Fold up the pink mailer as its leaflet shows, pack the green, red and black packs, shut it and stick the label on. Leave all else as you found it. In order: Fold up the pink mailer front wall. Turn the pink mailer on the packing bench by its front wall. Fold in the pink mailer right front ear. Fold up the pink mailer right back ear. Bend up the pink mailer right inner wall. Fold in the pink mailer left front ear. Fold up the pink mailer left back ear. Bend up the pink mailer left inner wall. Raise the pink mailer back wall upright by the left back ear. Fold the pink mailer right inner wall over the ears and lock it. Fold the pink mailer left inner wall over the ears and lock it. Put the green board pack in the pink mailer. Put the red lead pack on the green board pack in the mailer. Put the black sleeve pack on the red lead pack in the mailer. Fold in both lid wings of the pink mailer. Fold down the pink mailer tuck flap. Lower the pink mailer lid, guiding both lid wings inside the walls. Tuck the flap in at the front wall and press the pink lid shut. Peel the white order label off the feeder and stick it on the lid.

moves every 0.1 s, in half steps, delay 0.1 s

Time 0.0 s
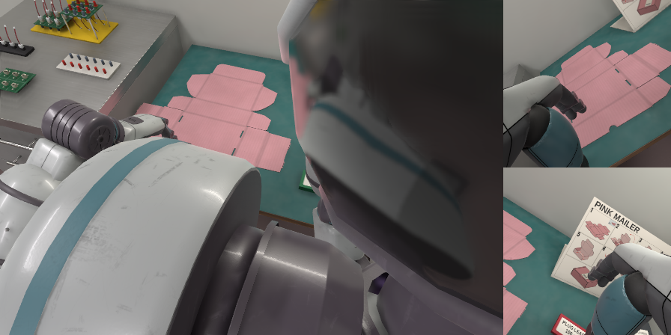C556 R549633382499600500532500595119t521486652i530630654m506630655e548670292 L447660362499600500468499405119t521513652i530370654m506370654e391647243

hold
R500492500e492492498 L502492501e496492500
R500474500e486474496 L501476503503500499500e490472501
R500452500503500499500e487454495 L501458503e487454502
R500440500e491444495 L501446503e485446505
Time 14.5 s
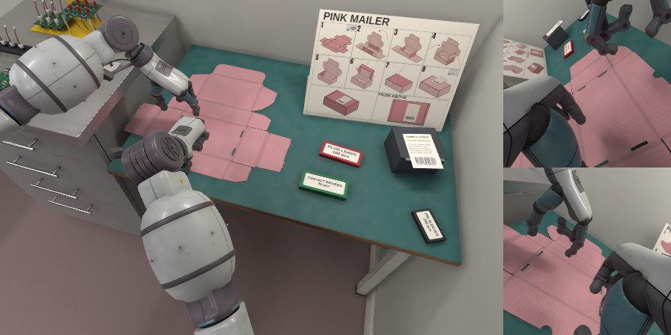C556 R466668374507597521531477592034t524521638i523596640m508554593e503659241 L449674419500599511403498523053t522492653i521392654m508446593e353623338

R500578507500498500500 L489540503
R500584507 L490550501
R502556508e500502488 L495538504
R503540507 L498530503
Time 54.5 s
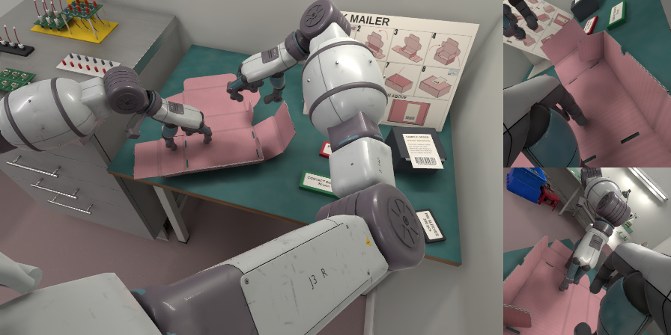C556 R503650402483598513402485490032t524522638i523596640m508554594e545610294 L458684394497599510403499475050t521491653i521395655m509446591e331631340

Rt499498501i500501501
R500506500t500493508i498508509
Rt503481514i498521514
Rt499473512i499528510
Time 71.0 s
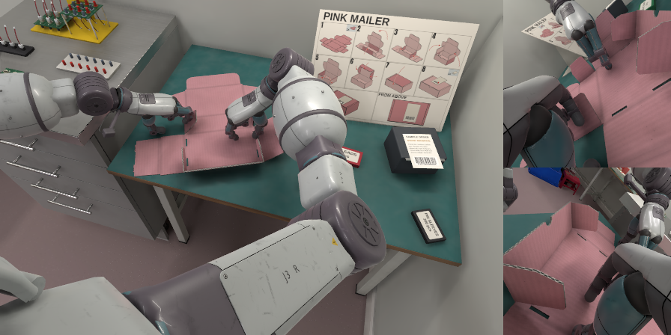C556 R497684402498599511401500485023t522527653i522586654m509555582e536619296 L444687412517596524407524473034t523480639i523405640m509446593e311616345

L504478505501502494500t501500501
L509464505503502490500t500499499e489488503
L515458502504502489500e492490502
L526458504505502487500e498494503
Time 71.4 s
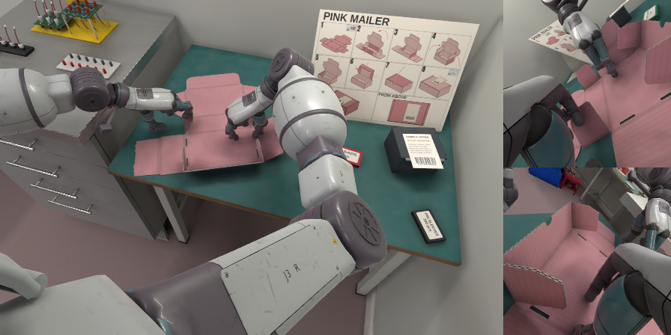C556 R497684402498599511401499485023t523527653i522586654m509555582e536619296 L446680413523594525408530475034t524480639i523405640m509446593e309614345

L534464506504502489500t500500499
L543474507502502492500
L552482510500500496500
L559498510
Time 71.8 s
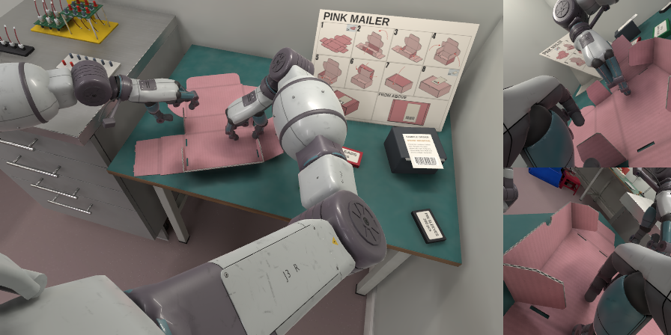C556 R497684402498599511401500485023t523527653i522586654m509555582e536619296 L454673414529592527410536476033t524479638i523405640m509446593e314615347

L561512511
L558526512501500498500
L550538509
L538552506500500496500
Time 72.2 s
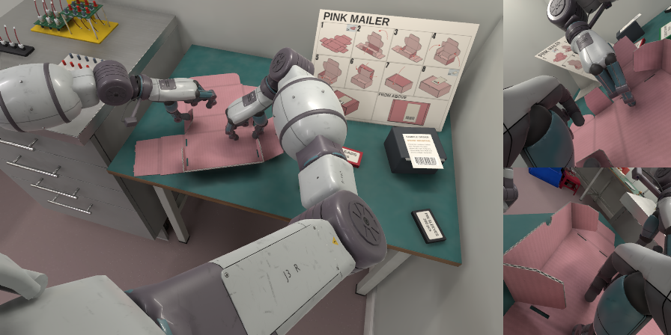C556 R497684402498599511401499485023t523527653i522586654m509555582e536619296 L466677416530591527410537476034t524479638i523405640m509446593e325619349

L526556506501500494500t499500500
L514540504
hold
hold
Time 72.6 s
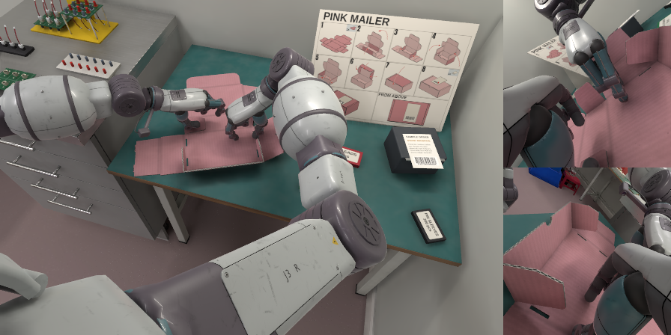C556 R497684402498599511401499485023t523527653i522586654m509555582e536619296 L470683416533590528411539477033t523479638i523405640m509446593e329621349

L501506503
L499502502
L488476500498500503500t501500501
L475450499499500506500
L451442496499500506500
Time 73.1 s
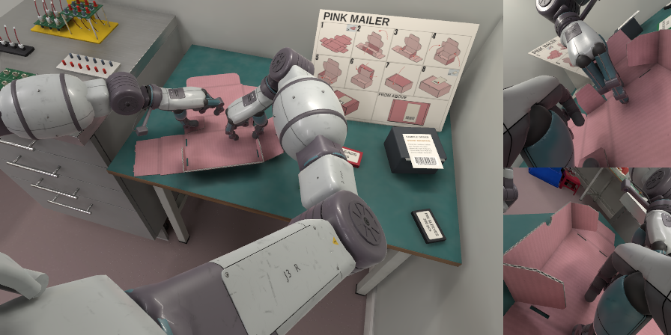C556 R497684402498599511401499485023t523527653i522586654m509555582e536619296 L467678416531591527410537477033t523479639i523405640m509446593e326620349

L433458488497500505500
L420476473496500507500
L418490458497500510500
L423506438496500511500
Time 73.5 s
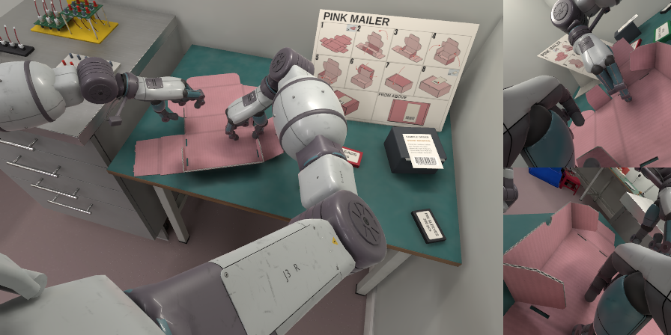C556 R497684402498599511401499485023t523527653i522586654m509555582e536619296 L451671410526593526409532475033t524479639i523405640m509446593e311615345

L431514424496502511500
L434524419496502511500e432492462
L431528424496502511500
L423536438494500510500
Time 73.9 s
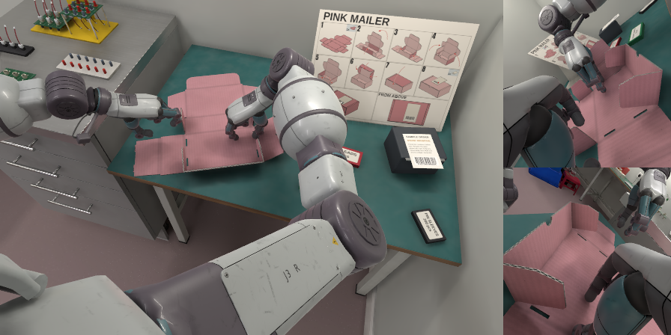C556 R497684402498599511401499485023t523527653i522586654m509555582e536619296 L436675393519595524406525476033t524479639i523405640m509446593e296614337

L421546453495500509500
L441550474496500507500
L469552489
L494548499
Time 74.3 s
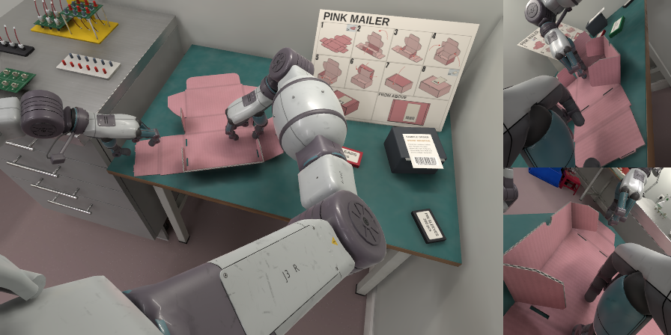C556 R497684402498599511401500485023t523527653i522586654m509555582e536619296 L423684386515596522405520475033t524479639i523405640m509446593e287613330

L504542500499500502500
L505524503
hold
hold
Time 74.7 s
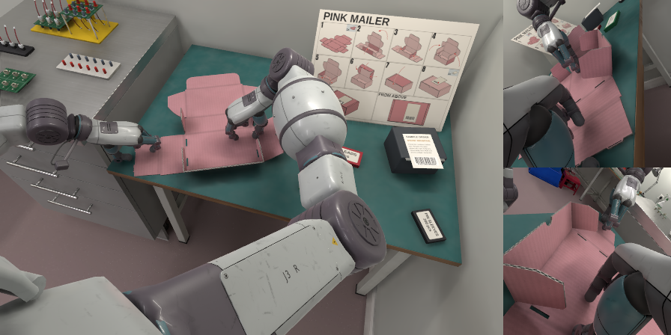C556 R497684402498599511401500485023t522527653i522586654m509555582e536619296 L423688386513597522405519475032t523478637i523405640m509446593e288615330

Lt501502501
L505514503t501502502
L512512503t501503502
L521512503
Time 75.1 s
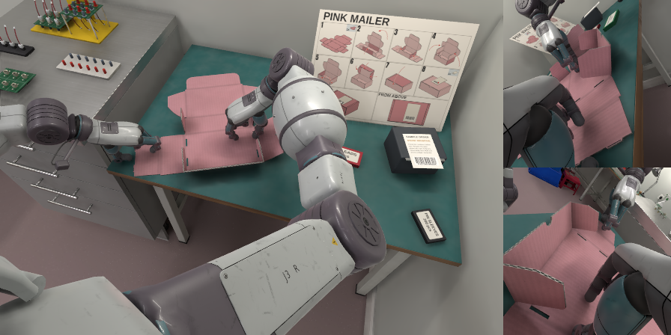C556 R497684402498599511401500485023t522527653i522586654m509555582e536619296 L424688386513597521405518475033t522478637i523405640m509446593e289615330

L527514505
L528512503t502502503
L519506504t503502503
L512498503
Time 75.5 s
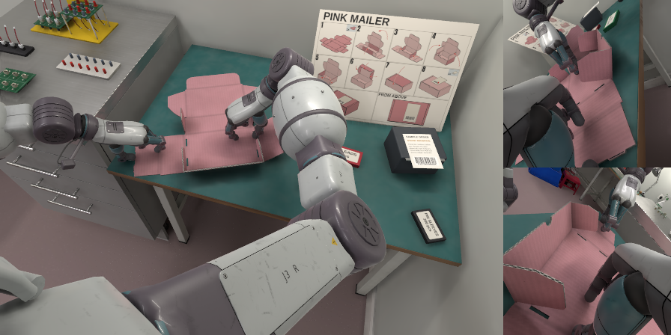C556 R497684402498599511401500485023t522526653i523586654m509555582e536619296 L427687386512597521405518475036t521482639i523405640m509446593e292616331

L510490503501500494500t504499502
L511480502502500492500t504498501
L515466502504502489500t504496499
L520458502505502484500
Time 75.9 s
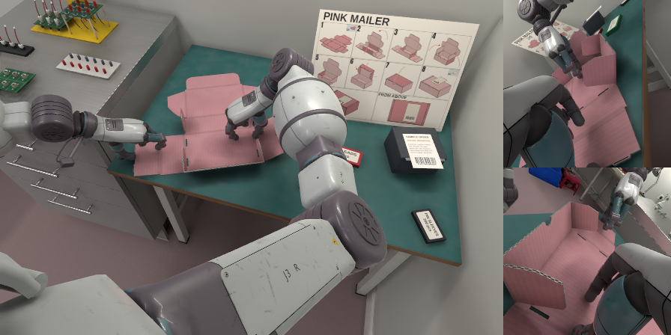C556 R497684402498599511401500485023t522527653i523586654m509555582e536620296 L428683386516596523405522476039t524485642i523405640m509446593e290616331

L529456506505502480500t502492497
L541460506505502480500t501491496
L551470507505502484500t500490496
L559484510503500488500t500490495
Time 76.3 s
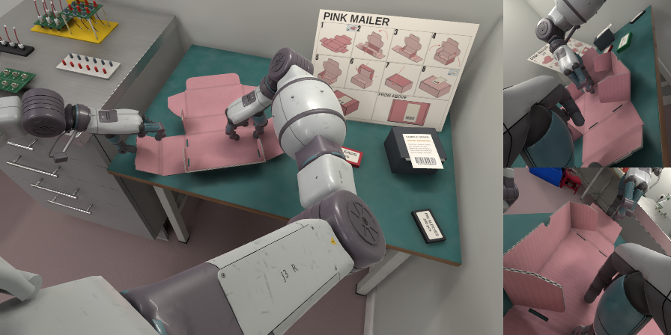C556 R497684402499599511401500485024t522524653i523583654m509555582e536619296 L433673386527593525408532479035t525481639i523405640m509446593e290614331

L563504512501500491500t500493497
Rm500501499 L551522512
L519540511t501502502
L489556510t501506503
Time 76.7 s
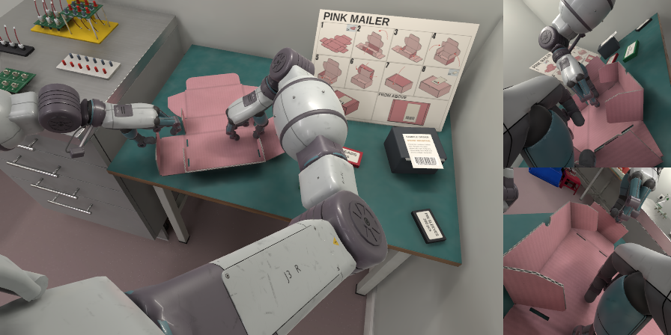C556 R497684402498599511401500485024t521526653i523585654m509555581e536619296 L443673388529592525408535479024t524469634i523405640m509446593e297618334

L477560512t500509503
L485544514t500506502
L507518516t500505502
L529494517499498502500t501503502
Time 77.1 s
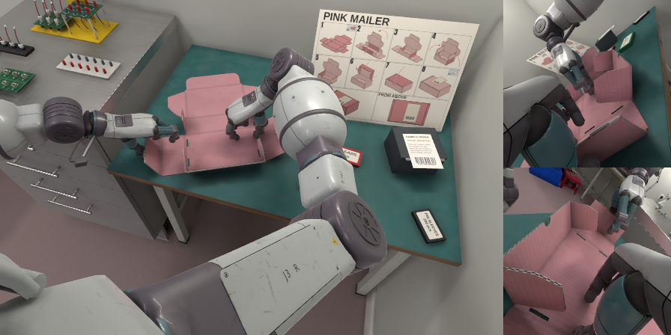C556 R497684402498599511401500485024t522525653i523584654m509556581e536619296 L440683390530592526409536479034t524480637i523405640m509446593e296620332

L540474515497498510500t500502502
L540470510495498516500t497501501e542496535
L548470510495496520500t497499500e554494542
L554476511492496521500t497496499e567498545
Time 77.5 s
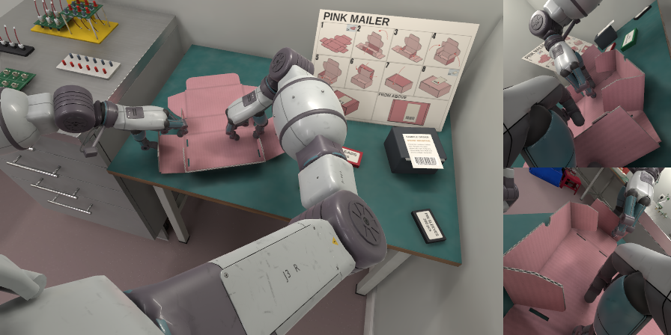C556 R497684402498599511401500485024t522525653i523584654m509556581e536619296 L446677392520595524406526476041t525486641i523405640m509445593e304619339

L560482513492496521500t497492498e576500545
Re500500500 L562488514494496517500e576500541
L547498512497496510500t498489496
L517502506t500494497
